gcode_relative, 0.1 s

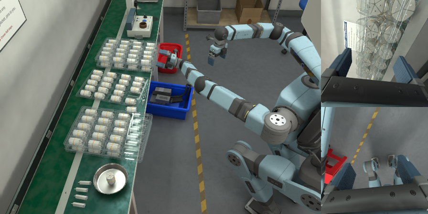R 588 49 134, 0 0 -100, 0 -100 0, 94. L 922 217 39, 74 63 23, 18 15 -97, 93. Camera -209 1147 1119, 53 -44 -73, -65 -76 -1

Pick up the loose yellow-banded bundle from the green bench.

T2 G91 G1 X1.7 Y1.6 Z4.1
